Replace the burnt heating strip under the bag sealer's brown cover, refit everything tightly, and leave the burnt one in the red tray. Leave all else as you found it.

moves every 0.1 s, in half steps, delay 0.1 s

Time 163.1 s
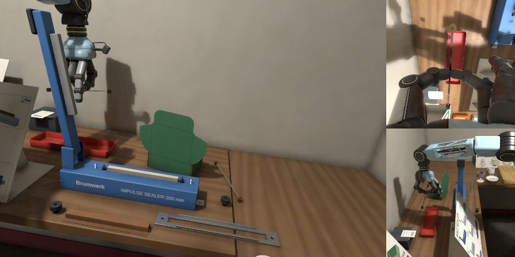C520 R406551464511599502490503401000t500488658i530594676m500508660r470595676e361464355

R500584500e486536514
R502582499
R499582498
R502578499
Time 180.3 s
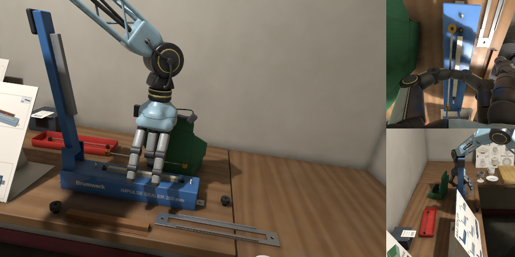C520 R479579405500600499489499401000t500489657i530605671m500507659r470605671e395450355

R500500500
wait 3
R499504493
R499508486
R498510481
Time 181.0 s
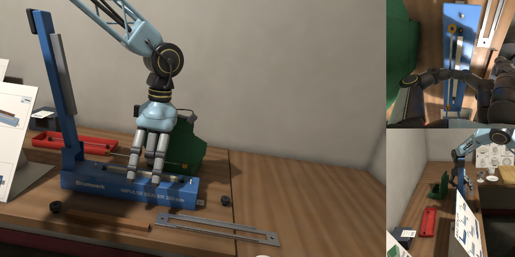C520 R479579405500600499489499401000t500489657i530605671m500507659r470605671e395450355

R498510481500498500500
R497512484
R498510488
R499508493e498504504
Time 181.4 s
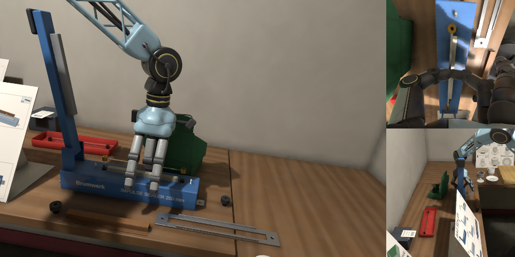C520 R478582401500600499490499400000t500489657i530605671m500507659r470605671e395450354

R500508497e498506504
Re500504503
hold
hold
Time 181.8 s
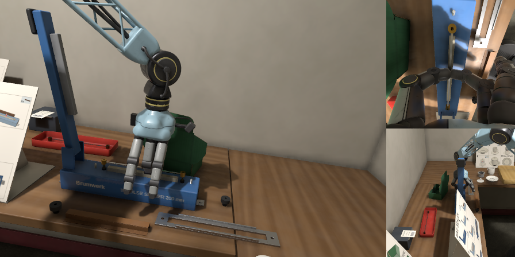C520 R478584401500600499490499400000t500489657i530605671m500507659r470605671e395450355

hold
hold
R502502499
R502506499
R500508500
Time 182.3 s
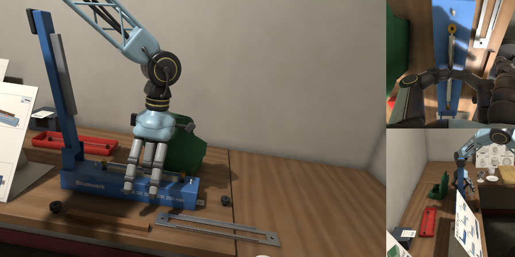C520 R478584400500600499490499400000t500489657i530605671m500507659r470605671e395450355

R500506500
R500506500
R500506500m500498499
R500506500
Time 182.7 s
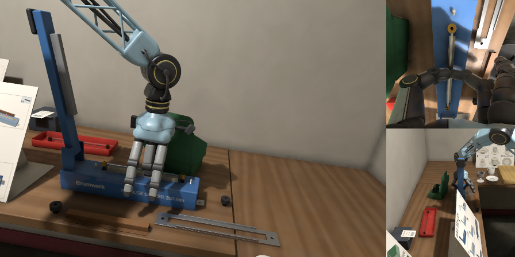C520 R478585401500600499490499400000t500489657i530605671m500507659r470605671e395451355

R500506500
R500508500
R500508500
hold
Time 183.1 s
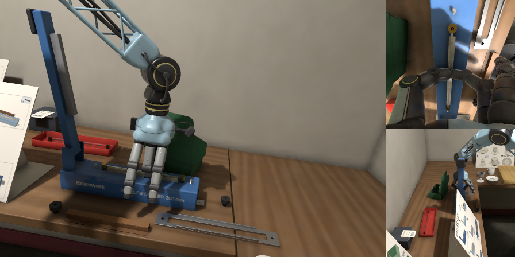C520 R478586400500600499490499400000t500489657i530605671m500507659r470605671e395452356

R500500500
hold
hold
hold
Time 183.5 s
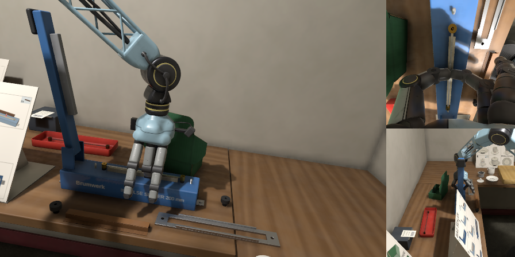C520 R478586400500600499490499400000t500489657i530605671m500507659r470605671e395452356

hold
hold
Ri500506496m500500499r500506496
Rt500499501i500512492m500502501r500511493
Rt500496501i500514491m500504501r500514491
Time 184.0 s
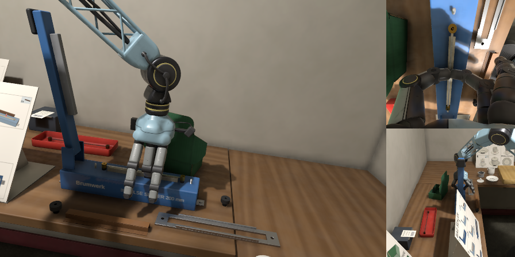C520 R478586400500600499490499400000t500489657i530606671m500507659r470606670e395452356

Rm500505501r500509494
Rt500495501r500505496
Rm500504500
Rt500492501i500502498m500507501r500503498
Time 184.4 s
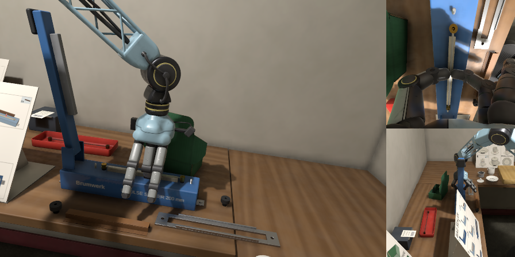C520 R478586401500600499490499400001t500487657i530620661m500511659r470619662e395452356

Rt500491501i500503497m500507501r500504497
Rt500491501i500504497m500505501r500504497
Rt500497500i500503497m500502500
R500496500t500501500i500502498
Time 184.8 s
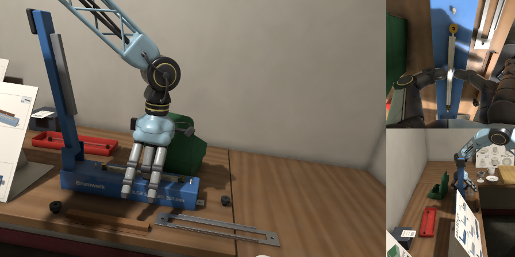C520 R478587401500600499490499400016t500479658i530622659m500518660r470623659e395452356

R500490500
R500486500t500502500i500501499
R500486500r500500499
R499484498
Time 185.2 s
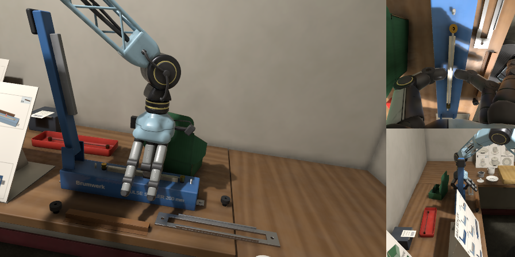C520 R478585401500600499490499400015t500479658i530624657m500518660r470624657e395451355

R499476496r500501499
R493472485t500497500m500503500
R482476465t500495500m500505500
R471484441m500504500
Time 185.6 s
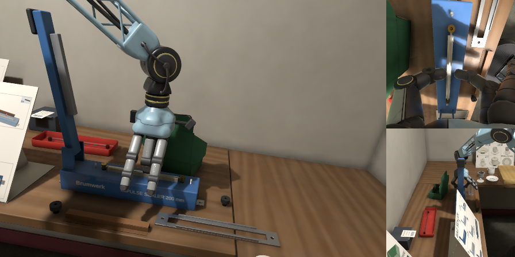C520 R477580399500600500490500400016t500480658i530624657m500518660r470625656e394448352

R463490422
R460498412t500499500
R458502410500502500500e479458452
R460510419e484468461
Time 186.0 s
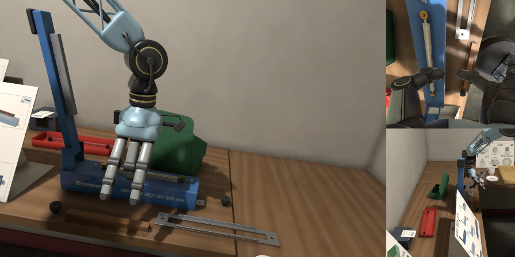C520 R470578384500600500490500400024t500475658i530624657m500522660r470625657e390438343

R467524434e492482478
R478542454e503500500
R489554473e511516520
R494552487e514522527
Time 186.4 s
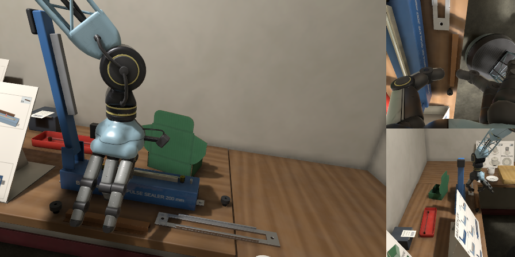C520 R463583370500600501489501401024t500475658i530624657m500522660r470625657e388433338

R498542494e515520524
R500528500e511514517
Re505508509
R500502500
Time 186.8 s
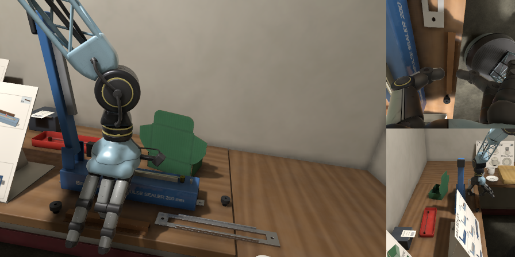C520 R463593369500600500490500401024t500475658i530624657m500522660r470625657e391437343

hold
hold
hold
hold
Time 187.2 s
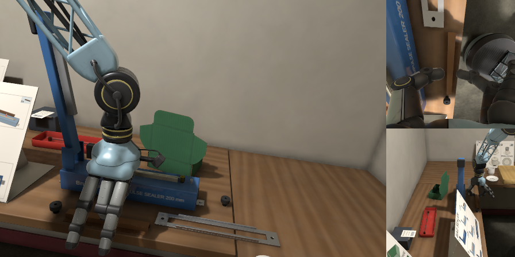C520 R463593369500600500490500401024t500475658i530624657m500522660r470625657e391437343

hold
R491512502
R484524503
R481530502
R483528501
R490526500
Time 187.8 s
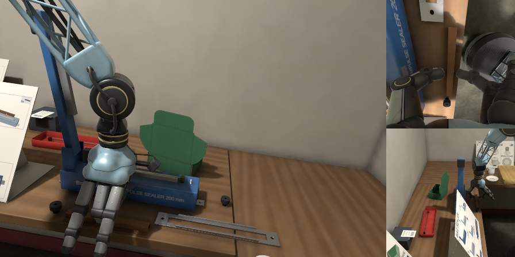C520 R460597369500600500490500401024t500475658i530624657m500522660r470625657e391439344

R496524501
R500520500501500502500
R499518498
R500510500
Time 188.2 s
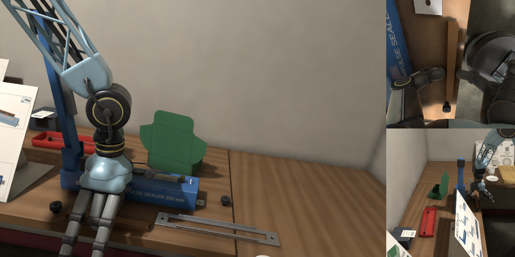C520 R459602369500600500490500401024t500475658i530624657m500522660r470625657e392442347

hold
hold
Rt500504500m500496500
Rt500506500m500495500
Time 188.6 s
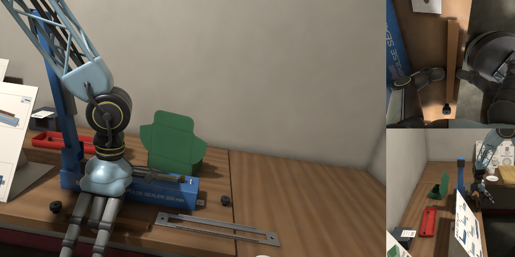C520 R459603369500600500489500401024t500475658i530624657m500522660r470625657e393442348

Rm500495500
Rt500504500m500495500
Rt500498500m500499499
Rt500500499i500498502m500495497r500497502
Rt500503497i500494505m500492495r500493506
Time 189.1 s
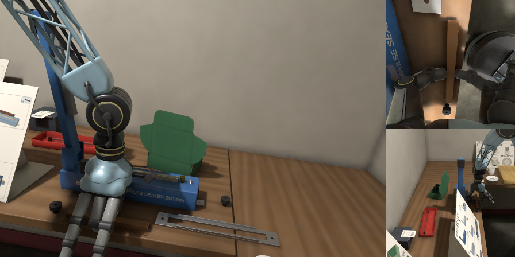C520 R459603369500600500489500401015t500480658i530624657m500518661r470625657e393442348

Rt500505497i500493506m500491495r500493506
Ri500492506m500493497r500492506
Rt500506498i500492506m500492497r500492506
Ri500492506r500492506
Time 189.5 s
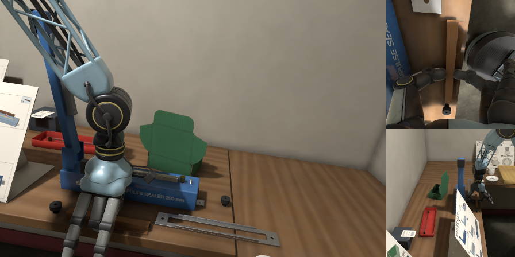C520 R459603369500600500489500401013t500479657i530618662m500516659r470618663e393442348

Ri500492505r500492505
Ri500492505m500491496r500492505
R500496500i500492505r500492505
R500486500i500492505r500492505
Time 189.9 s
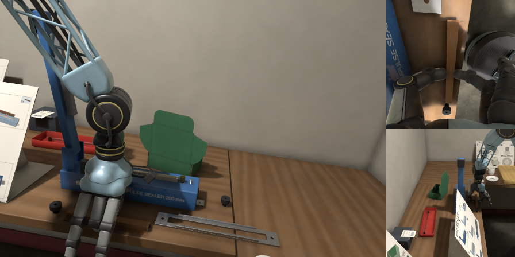C520 R459603369500600500489500401013t500480657i530608669m500516660r470607670e393442348

R500476500i500492505r500492504
R500468500i500493504
R500458500e477482478
R500442500r500496501
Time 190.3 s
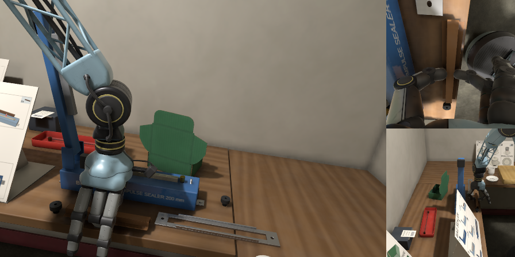C520 R459599369500600501489500401013t500480657i530599675m500516660r470598675e392440345

R506428508
R517420525
R530438550
R545470572
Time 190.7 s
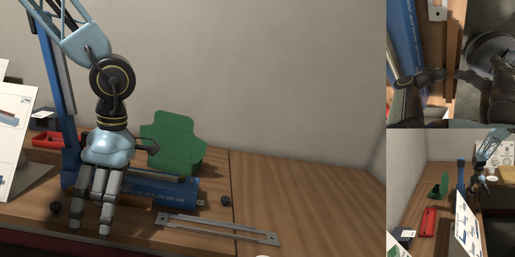C520 R460585371500600501489501401013t500480657i530597676m500516660r470594676e387434338

R551496579
R548504575
R537504558
R527502543
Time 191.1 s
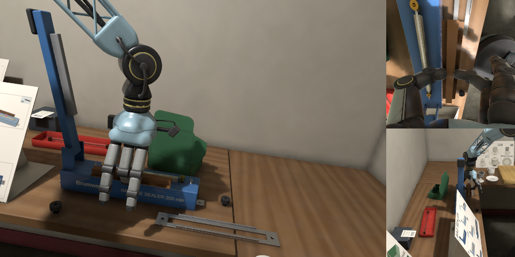C520 R469581387499600500489500401013t500480657i530597676m500516660r470594676e390440345

R516502526
R506500511
hold
hold
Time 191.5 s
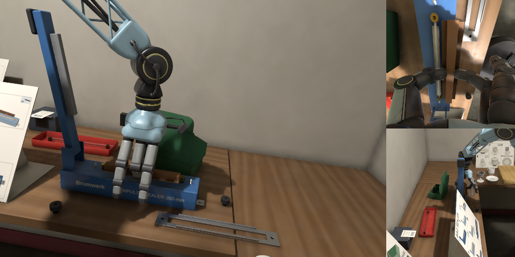C520 R473581393499600500489500401013t500480657i530597676m500516660r470594676e392444349

hold
hold
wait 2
R500502510e493510508
R498504520
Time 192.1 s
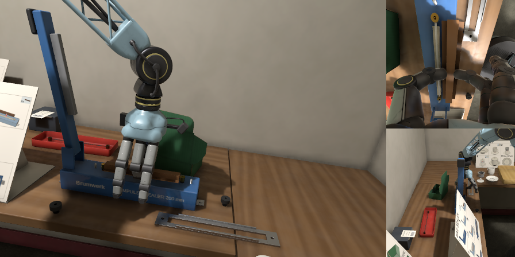C520 R473581393500600500489500401013t500480657i530597676m500516660r470594676e393444349

R497508531
R496510534
R498508530
R498508520
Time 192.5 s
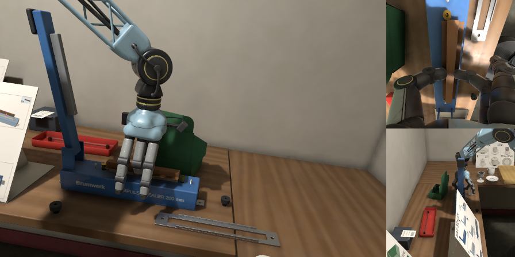C520 R473583399500600500489500401013t500480657i530597676m500516660r470594676e392447352

R499508508
R500508503
R500506500
hold
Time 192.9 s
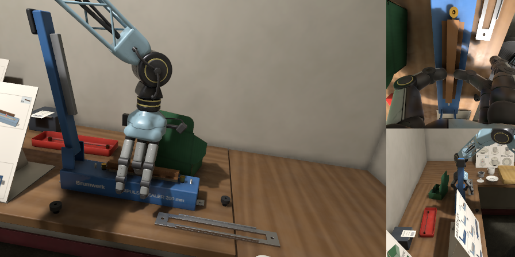C520 R472585401500600500489500401013t500480657i530597676m500516660r470594676e392449353

hold
R500498500
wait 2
R500502500
R500506500
R500508500
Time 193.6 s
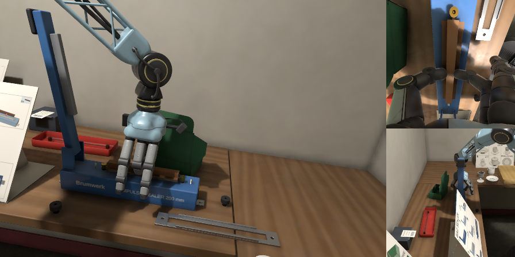C520 R472585401500600500490500401013t500480657i530597676m500516660r470594676e392449353

R502508499
R502508499
R500510500
R500510500
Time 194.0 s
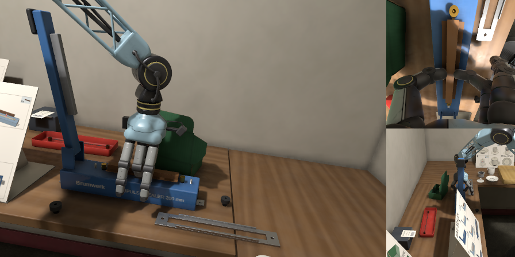C520 R472587401500600500490500401013t500480657i530597676m500516660r470594676e392450354

R500510500
R502508499
R500508500
R500508500
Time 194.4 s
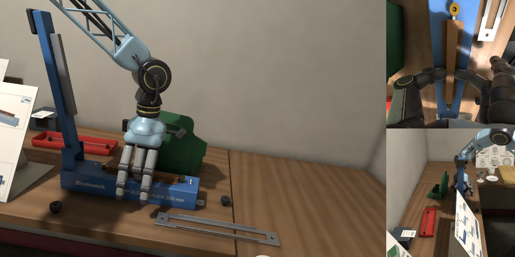C520 R472589401500600500490500401012t500480657i530597676m500516659r470594676e393451355

R500500500
R500498500t500505498i500499500m500492498
hold
hold
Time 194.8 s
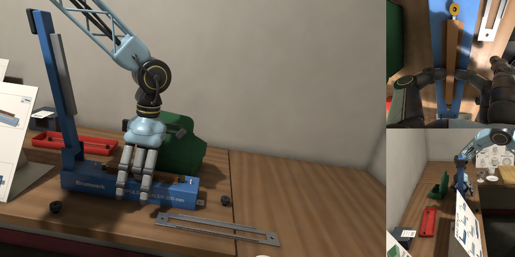C520 R472588401500600500490500401013t500480657i530596676m500516660r470594676e393451355

Ri500499500m500491496
hold
Rt500504498m500493497
Rt500501499m500498499
Rt500499500i500501500m500500501
Rm500501500
Rt500499500m500501500
Rt500499500m500501500
Rt500497500i500503498m500504500r500504498
Rt500495500m500505500
Rm500506500
Rt500498500m500503500
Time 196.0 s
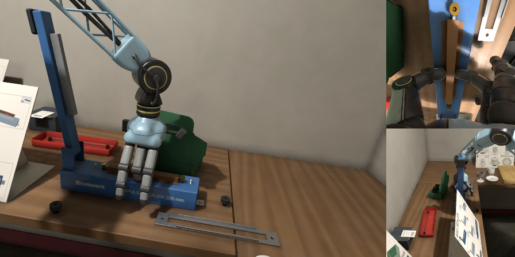C520 R472589401500600500490500401020t500477657i530598675m500520660r470596675e393451355

Rt500501500i500501500
R500492500t500501500
R500484500
R500480500i500509495r500510495
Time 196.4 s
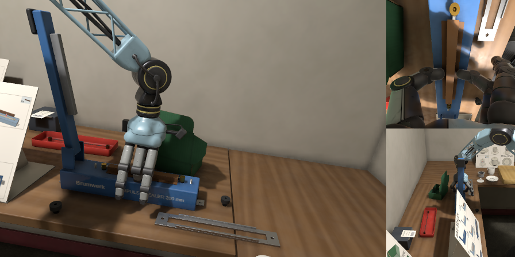C520 R472588401500600500490500401025t500475657i530600674m500523660r470598674e393451355

R502480499t500500501i500516490r500514492
R503474497i500516490r500520488
R509470495t500498501i500515489m500502500r500513491
R530470486t500494500i500511492m500505500r500510493
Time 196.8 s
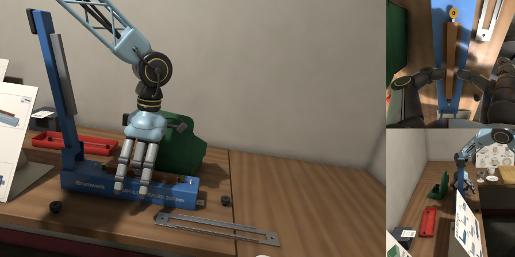C520 R473584401500600500490500401025t500475658i530613666m500523660r470611667e392448353

R555476473t500491500i500508494m500509500r500508494
R579486461t500489501m500511501
R593494456t500491502i500502498m500509502
R599500453r500501499e566510508
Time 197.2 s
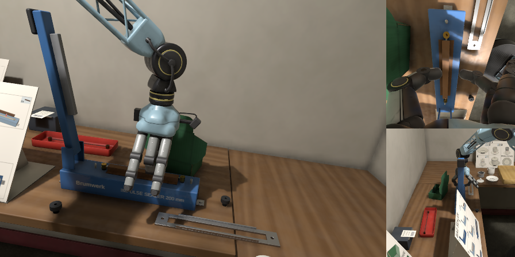C520 R483579396500600500489500401040t500468658i530624658m500531660r470624658e398446351

R600500452
R597500452t500498501i500503497
R597500452
R600500452r500502498
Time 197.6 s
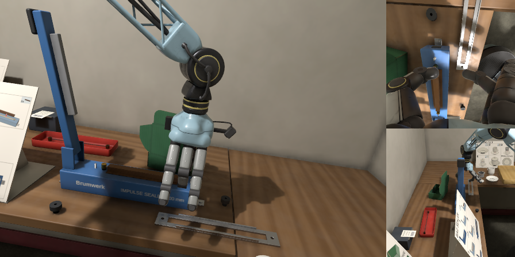C520 R503578386499600500490500401050t500462660i530622659m500536662r470623659e413448352

R599502454i500504496
R594506454
R584514458r500503497e563526505
R563532470
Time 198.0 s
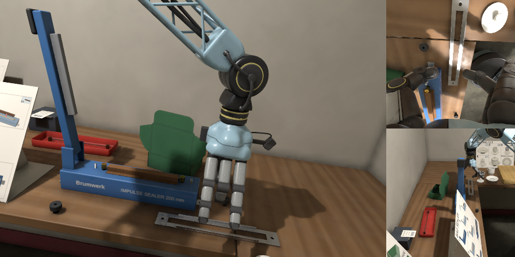C520 R524579376499600500490500401051t500462660i530622659m500536662r470623659e429451352

R540548480
R520548489
R507536497
R500520500
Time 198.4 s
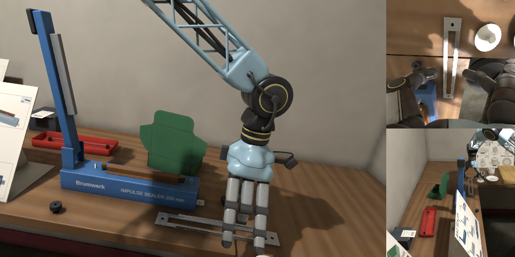C520 R534587371499600500490500401051t500462660i530622659m500536662r470622659e439457354

hold
hold
hold
hold
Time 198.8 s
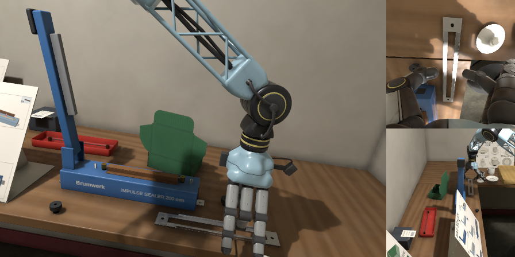C520 R534590371500600500490500401051t500462660i530622659m500536662r470622659e439459354

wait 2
R488510502
R475520505500502500500
R461530506
R458534506
